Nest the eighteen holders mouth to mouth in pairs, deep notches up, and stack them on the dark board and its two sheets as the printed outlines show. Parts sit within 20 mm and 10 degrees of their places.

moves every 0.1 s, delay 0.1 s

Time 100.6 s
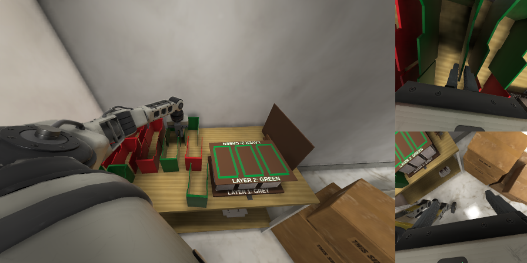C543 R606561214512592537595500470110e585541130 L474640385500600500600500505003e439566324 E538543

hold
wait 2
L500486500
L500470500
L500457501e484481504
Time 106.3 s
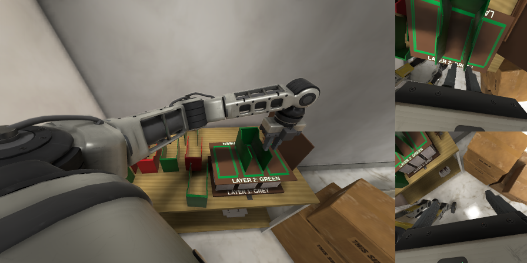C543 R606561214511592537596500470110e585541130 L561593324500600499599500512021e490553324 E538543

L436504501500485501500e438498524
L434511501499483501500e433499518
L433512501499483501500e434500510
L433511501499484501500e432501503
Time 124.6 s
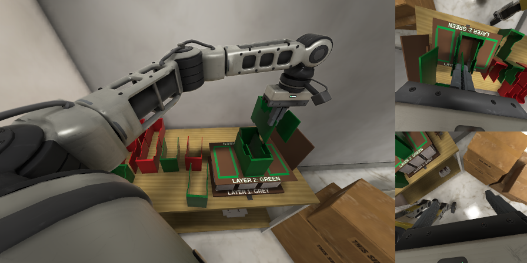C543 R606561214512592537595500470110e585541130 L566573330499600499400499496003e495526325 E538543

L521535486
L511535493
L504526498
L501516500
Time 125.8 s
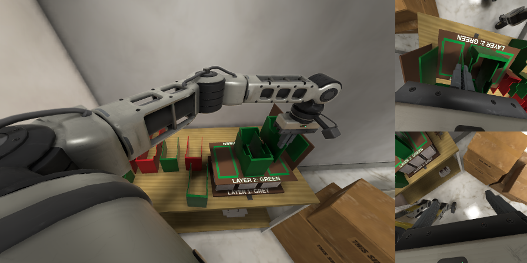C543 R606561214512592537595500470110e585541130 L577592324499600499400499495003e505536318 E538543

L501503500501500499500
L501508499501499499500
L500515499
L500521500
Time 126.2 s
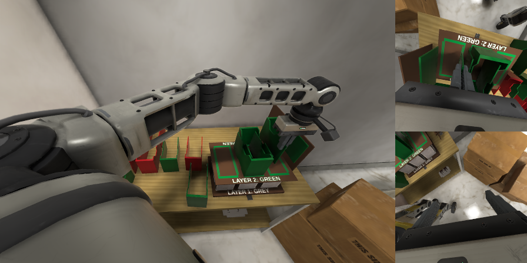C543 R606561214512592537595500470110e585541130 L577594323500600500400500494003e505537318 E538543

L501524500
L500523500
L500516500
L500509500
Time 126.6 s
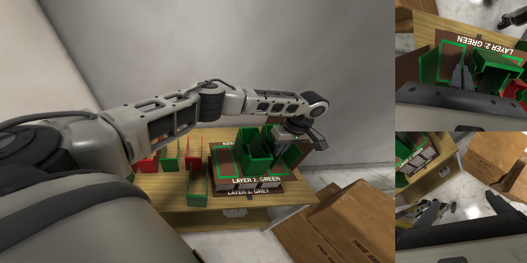C543 R606561214512592537595500470110e585541130 L577604323500600500400500494003e505542317 E538543

L501504500
L501503500500500500511
L500501501
hold
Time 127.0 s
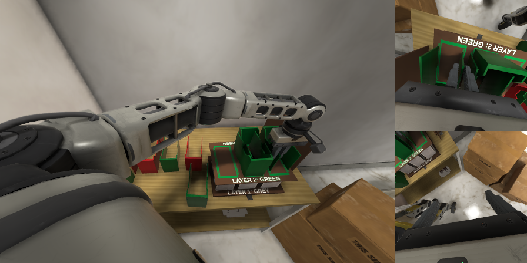C543 R606561214512592537595500470110e585541130 L577606323500600499400500494014e506544317 E538543

hold
hold
hold
L500493500
L500485500e498488503
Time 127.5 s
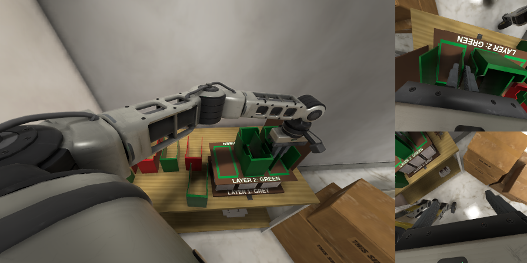C543 R606561214512592537595500470110e585541130 L577605323500600500400500494014e505543317 E538543

L500477500
L497474500500499500506
L480472502500494500500
L460474505500487500500
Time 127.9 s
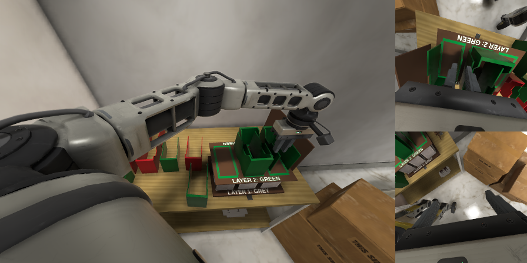C543 R606561214511592537595500470110e585541130 L574595324500600500400500491020e501537321 E538543

L444486508500480500500
L437498509499475500500
L435507508499474500500e435502522
L435511508499473501500
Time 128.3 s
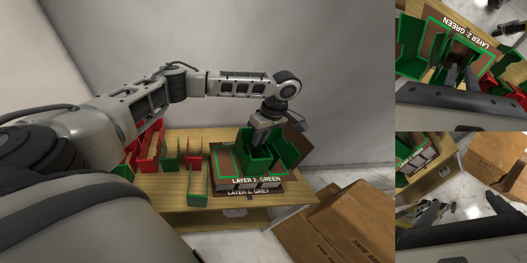C543 R606560214511592537596500470110e585541130 L549592327501600500409501459020e476536333 E538543

L435514508499473501500
L436517508500473501500
L437520508500473501500
L438521508499473501500
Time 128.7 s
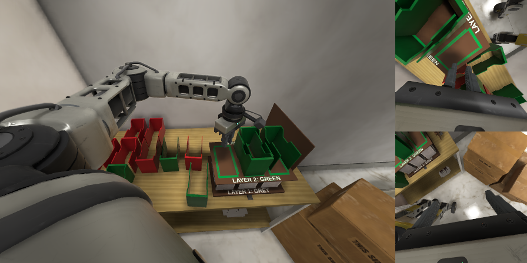C543 R606560214512592538596500470110e586541130 L525597330501600501429501430020e456538335 E538543

L438522508499473500500
L439523508500473500500
L440523508500473501500e447495478
L440523508500473501500
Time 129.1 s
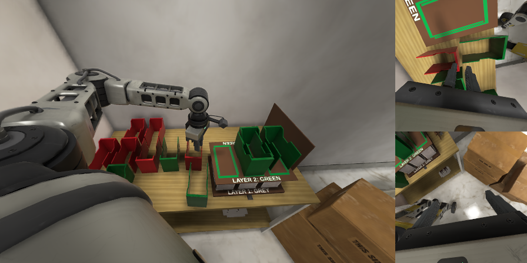C543 R606560214512592538596500470110e586541130 L498607334501600500463501407020e429540329 E538543

L441523508500474500500
L444524507500476500500
L453523506500482500500
L465522504500489500500
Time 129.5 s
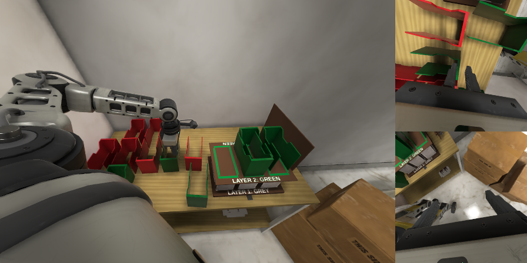C543 R606561214512592537595500470110e585541130 L471619337501600500502500400020e408537316 E538543

L480518503500495501500
L492513502
L498507501
L500503500
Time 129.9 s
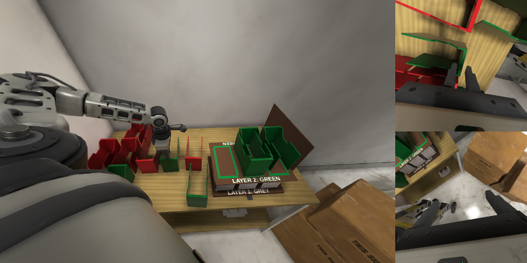C543 R606561214512592537595500470110e585541130 L466625338500600500506500400020e406536314 E538543

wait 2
L500500500
hold
L500502500
L500510498
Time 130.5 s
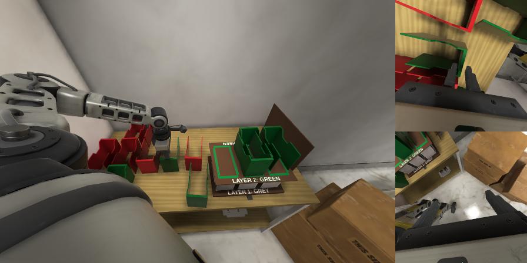C543 R606561214512592537595500470110e585541130 L466625338500600500506500400020e406537315 E538543

L500519497499500499500
L500523498
L500522499500500500500
L500515500
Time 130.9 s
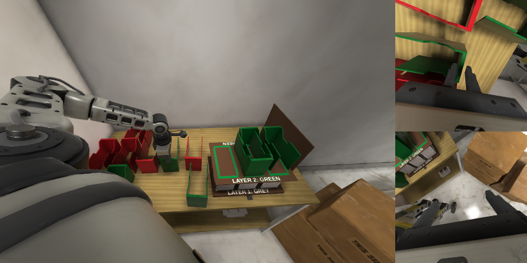C543 R606561214512592537595500470110e585541130 L466634337500600500506500400020e409540316 E538543

L500508500
L500504500
L500503500
hold
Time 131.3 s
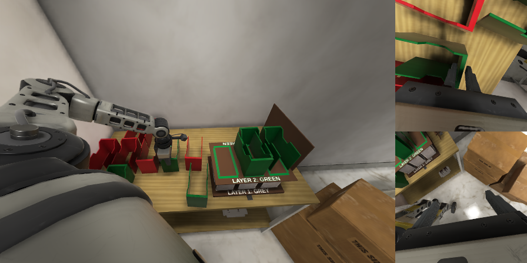C543 R606561214512592537595500470110e585541130 L466637338500600500506500400020e410541317 E538543

hold
L500500500500500500480
hold
hold
hold
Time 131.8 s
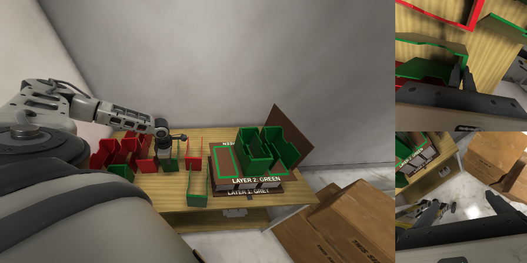C543 R606561214512592537595500470110e585541130 L466637338500600500506500400008e410541317 E538543

hold
hold
L500484500
L502468499
L506455499
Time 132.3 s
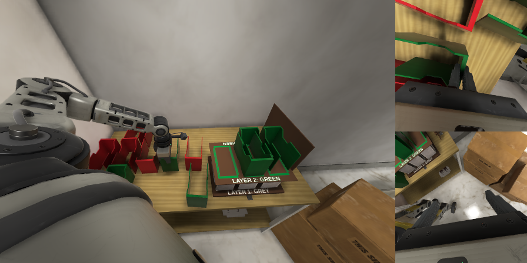C543 R606561214512592537595500470110e585541130 L466633337500600500506500400008e409540316 E538543

L510451498
L516450498
L522452496
L529456495
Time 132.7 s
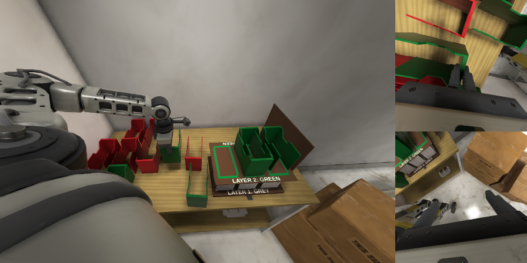C543 R606561214512592537595500470110e585541130 L472609336500600500506500400008e406535314 E538543

L534461494
L539466493e526501522
L542470492e532499524
L545472492e539498525
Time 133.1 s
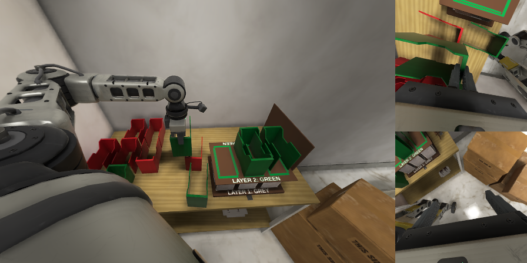C543 R606561214512592537595500470110e585541130 L489594333500600500506500400008e417535323 E538543

L546474491e541499523
L546475492e546495521
L546476492e547493518
Re500500500 L546475491
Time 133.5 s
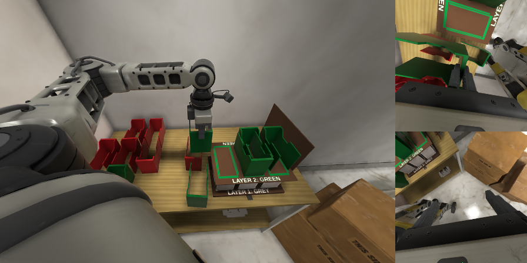C543 R606560214512592537595500470110e585540130 L506584330500600500506500400008e431534331 E538543

L547475491
L547478491
L548481491
L549483491
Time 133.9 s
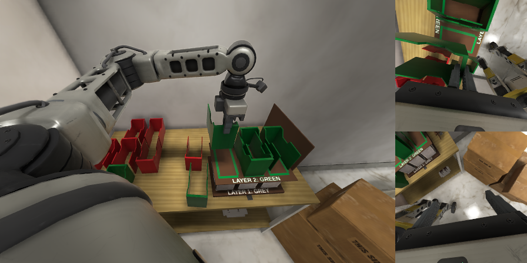C543 R606561214512592537595500470110e585541130 L526574326500600499506499400008e453530335 E538543

L550485491
L551488491
L551491490
L551493490501501500500
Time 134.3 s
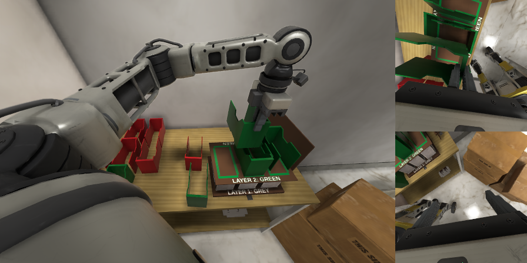C543 R606561214512592537595500470110e585541130 L548568322500600499506499400008e475527333 E538543

L551494491
L551495491
L550497491
L545501493
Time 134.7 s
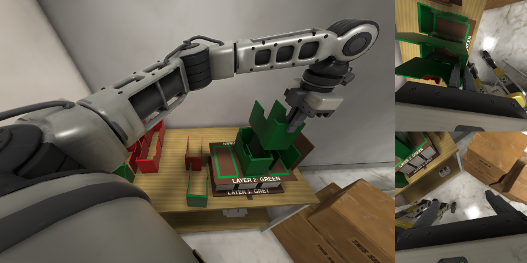C543 R606561214512592537595500470110e585541130 L570566317499600499505499400008e497524324 E538543

L537506495
L522509497
L509509500
L503506502
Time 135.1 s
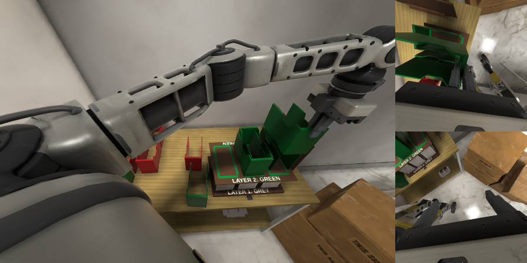C543 R606561214512592537595500470110e585541130 L583569315499600500505500400008e512524312 E538543

L501503501
hold
L500500500
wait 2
L502504500501500500500
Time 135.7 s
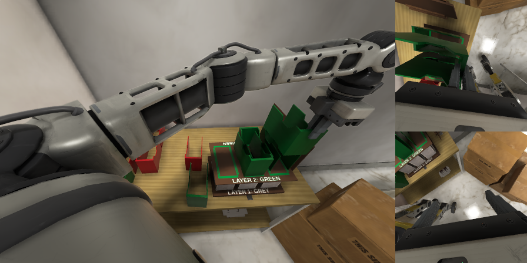C543 R606561214512592537595500470110e585541130 L584570315500600500505500400008e513525311 E538543

L503509501502499499500
L502517501
L501525501e500510502
L500533500e500514502
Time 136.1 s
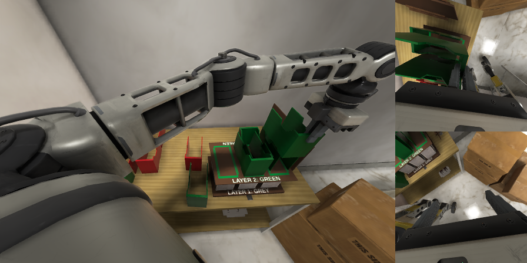C543 R606561214512592537595500470110e585541130 L585575315501600502506502400008e513527311 E538543

L500537500e500519501
L500538500500500500500e500518500
L500537500
L500535500
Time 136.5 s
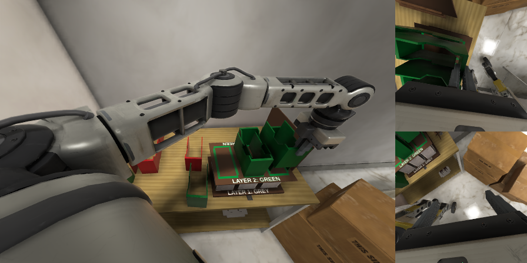C543 R606561214512592537595500470110e585541130 L585592315501600501506501400008e513534311 E538543

L500530500
L500521500
L500512500
L500506500
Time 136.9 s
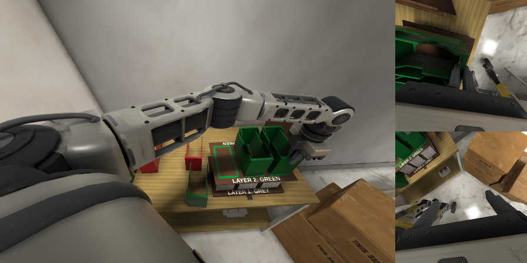C543 R606561214512592537595500470110e585541130 L585604315501600501506501400008e513542310 E538543

L500503500500500500511
hold
hold
hold
